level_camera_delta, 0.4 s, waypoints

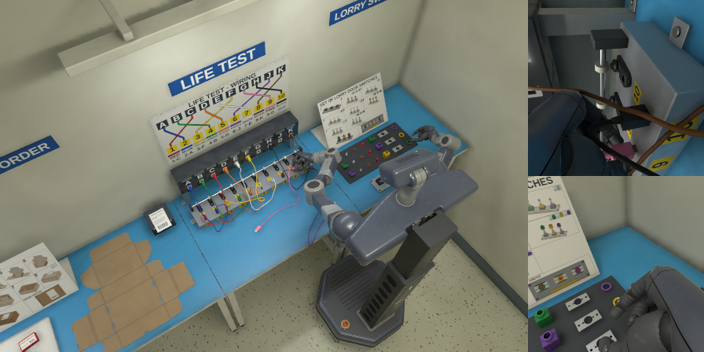R 696 1680 1300, -61 76 21, 33 0 95, 12, tips 15 28 124, 15 66 125, 7 43 74, -10 40 66, -21 39 60. L 81 1791 1202, -68 64 -37, 51 5 -86, 3, tips 14 -34 124, 16 -60 125, 6 -45 62, -10 -43 56, -22 -42 51. Base. Camera 1855, -4 84 54, 100 5 0

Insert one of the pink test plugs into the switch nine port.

R499500500500500500499t499501500i500501500m500500500r500500500l500500500 L501514493509499505497t505470487i506530486m500500501r500501500l501501500 B500501500
